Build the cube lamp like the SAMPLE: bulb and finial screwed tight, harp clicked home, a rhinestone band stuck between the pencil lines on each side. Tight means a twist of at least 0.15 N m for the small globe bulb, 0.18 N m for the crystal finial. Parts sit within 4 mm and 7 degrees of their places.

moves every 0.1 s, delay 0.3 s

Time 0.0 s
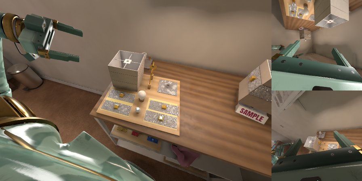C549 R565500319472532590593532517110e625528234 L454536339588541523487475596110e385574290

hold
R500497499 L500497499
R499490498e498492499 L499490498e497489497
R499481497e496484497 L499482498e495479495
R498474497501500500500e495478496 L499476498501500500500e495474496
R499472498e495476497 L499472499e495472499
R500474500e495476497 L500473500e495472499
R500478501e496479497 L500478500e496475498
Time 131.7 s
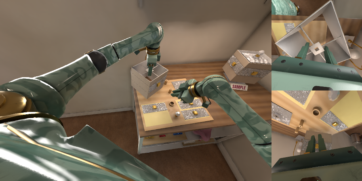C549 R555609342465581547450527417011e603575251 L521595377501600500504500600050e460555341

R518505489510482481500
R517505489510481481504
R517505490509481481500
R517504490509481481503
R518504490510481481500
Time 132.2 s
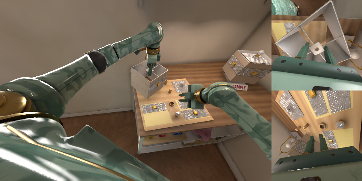C549 R565612336477582552495552415018e609575244 L521595377501600500504500600050e460555341

R518505490510481481504
R517505490509482481500
R517503490510482481503
R517503490510481481500
R517504489509481480504
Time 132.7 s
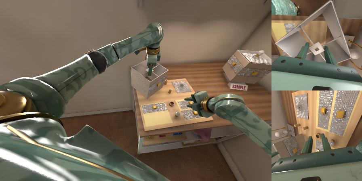C549 R574614331486579560543559432029e615574234 L521595377501600500504500600050e460555341

R516504490509481480500
R516504490510481481503
R516503490510481481500
R516504489509481481503
R516504490509482481500
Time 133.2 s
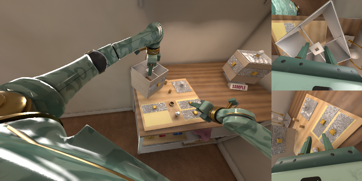C549 R583617326490571569581546464036e620572223 L521595377501600500504500600050e460555341

R515503490509482482503
R513503491508484484500
R511502493507487487500
R508502495505490490500
R505501496503494494500
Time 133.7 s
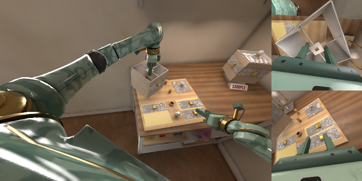C549 R592619321488562578599517502045e624567213 L521595377501600500504500600050e460555341

R502500497502497497500
hold
hold
hold
R496508505500501500500 L500499499500495500500
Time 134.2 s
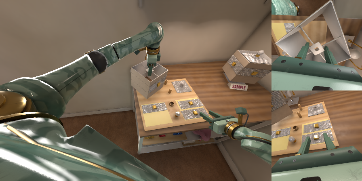C549 R595620318485557581598500519045e626564210 L521595377501600500504500600050e460555341

R492517509 L500499499500488500500
R491521511499502500500 L500499500501480500500
R493520511 L500499500501472500500
R495518511 L500498499501464499500
R496515509 L499498499501459499500
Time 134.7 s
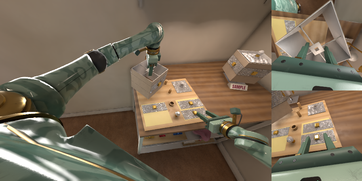C549 R594625321485557581598500518045e624567212 L521595376501600500492500600050e460555341

R497512508 L499499500501456499500
R498510507500501500460 L499499500501455499500
R499506504500501500460 L500499499501456500500
R500503500500500500469 L500499499500459500500
L500499500500466499500
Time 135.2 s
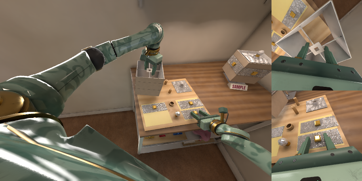C549 R591633327486558581599500517044e620574218 L521595377501600502428500569050e458552342

L500499500501473499500
L500499499501481500500
L500499500500489500500
L500499500500495500500
L500499500500498500500
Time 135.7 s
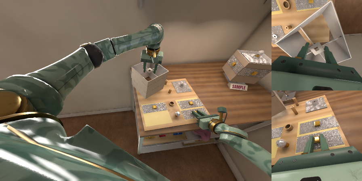C549 R592634328487557581599500516021e619575219 L521595377500600503401500512050e457549343

hold
hold
R499491500
R500480502499501500500
R505469509498503503500
R507469515497507507500
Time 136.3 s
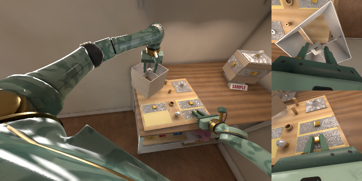C549 R591634328487557581599500516021e619575219 L521595377500600503400500504050e457548343

R501476515495512511500
R493485512493516515500
R488489509492519517500
R485491508492519518500
R485492507492519518500
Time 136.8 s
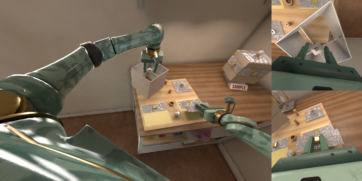C549 R593621332489560579599510506021e622569223 L521595377500600503400500504050e457548343

R485492507492519518500e489509517
R485492507491520518500
R484493507491519518500
R484492507492519518500
R484492507492519518500
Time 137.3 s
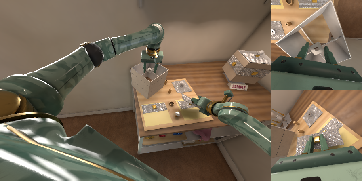C549 R586617337495569572586539469021e617572232 L521595376500600503400500504050e457548343

R484492507492519517500
R484491507492519518500
R484492507492519518500
R484492507491519518500
R483491507491519518500
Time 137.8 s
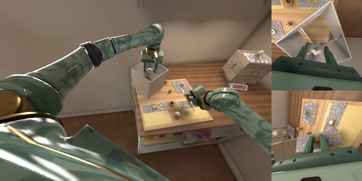C549 R577613341494578562553555435021e611574242 L521595376500600503400500504050e457548343

R483491507492519518500
R481491507492519518500
R481491507492519518500
R480491507492519518500
R477491507492519518500
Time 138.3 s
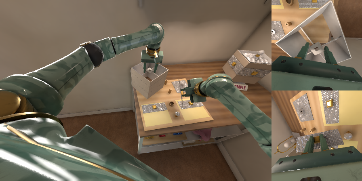C549 R568609345486585552506553415021e605573251 L521595376500600503400500504050e457548343

R474491507492519518500
R474491507492519518500
R473490507492519518500
R472491507492518517500
R473492506493516515500
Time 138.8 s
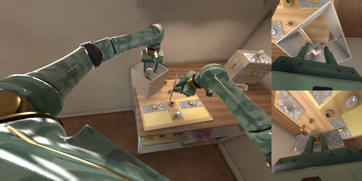C549 R557604349475586545461533414020e598571259 L521595376500600503400500504050e457548343

R477493505495513512500
R483495503496510509500
R489497502497506506500
R495498501499503503500
hold
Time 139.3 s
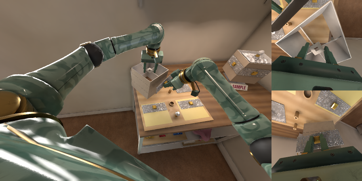C549 R543600353464583543430506429020e591571265 L521595376500600503400500504050e457548343

R500499499
hold
R500501499
R499507501
R497513503
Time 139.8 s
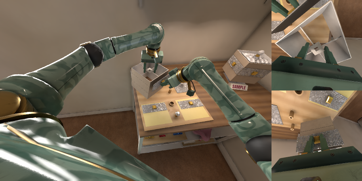C549 R540599354462582543425500433021e589571266 L521595376500600503400500504050e457548343

R496516504499500501500
R496515505
R496511505
R495507504
R495503504
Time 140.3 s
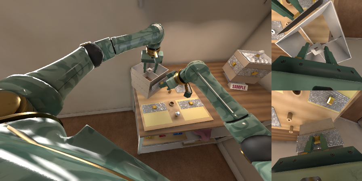C549 R539605355461582542425499433021e587572266 L521595376500600503400500504050e457548343

R496501504
R496500504
R496499504
R497499502
hold
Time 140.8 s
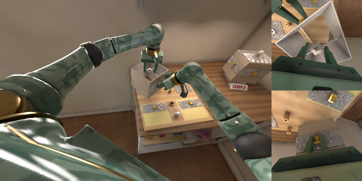C549 R537608358461582542425499433021e584573268 L521595377500600503400500504050e457548343

hold
R498499500500500500525
hold
hold
hold
hold
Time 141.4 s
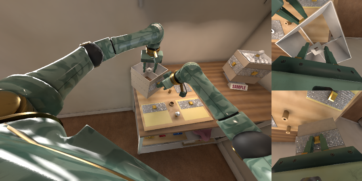C549 R536608359461582542426499433025e583573268 L521595377500600503400500504050e457548343

hold
R506497493
R512492487
R515483483500500499500
R514476483501498498500
R509483485503492493500
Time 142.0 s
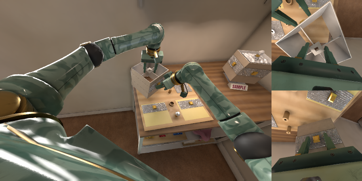C549 R538607357461582542426499433046e584573268 L521595376500600503400500504050e458548343

R504494487506486487500
R500503489508483484500
R498507490509481482500
R497508490509480481500
R498508490509480481500
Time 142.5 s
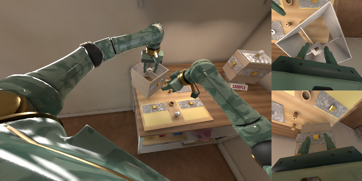C549 R543601349467584543436513424046e593571263 L521595376500600503400500504050e457548343

R498508490509480481500
R498507490509480481500
R497507491508480482500
R497507491508480482500
R497507491509480481500
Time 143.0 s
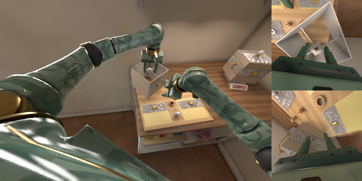C549 R541605344480586548477543413046e594573261 L521595376500600503400500504050e457548343

R497507491509480481500
R497507491509480482500
R497507491509480482500
R497507491509481482500
R496507491509480482500
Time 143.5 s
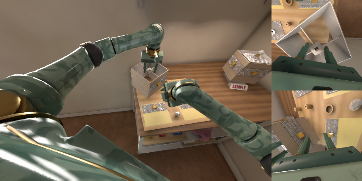C549 R540609340489582556528556422046e596573259 L521595376500600503400500504050e457548343

R496507491509480481500
R496506491509480481500
R496506491509480482500
R496506491509480482500
R496506491509481482500
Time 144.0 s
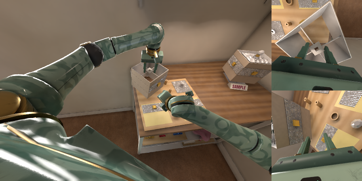C549 R538613335494574567571550451046e599574256 L521595376500600503400500504050e457548343

R495506491509481482500
R495507490509480481500
R495506491509480482500
R496505492508483485500
R496505493506486487500
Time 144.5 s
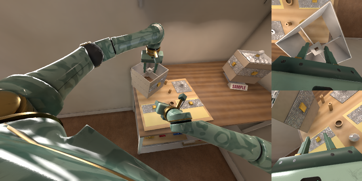C549 R536617330491564576596526489046e603573254 L521595376500600503400500504050e457548343

R497503495504490490500
R498502496503493494500
hold
hold
R499499499500500500500
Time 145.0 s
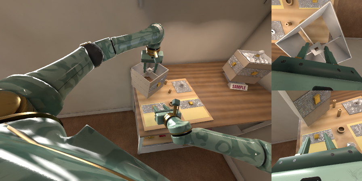C549 R534620327485558580599501517046e605570253 L521595376500600503400500504050e457548343

hold
R499501501 L500499499500499500500
R497508506500501500500 L500499499500494500500
R494516510500502500500 L500498500500489499500
R493520513500502500500 L499499500500480499500
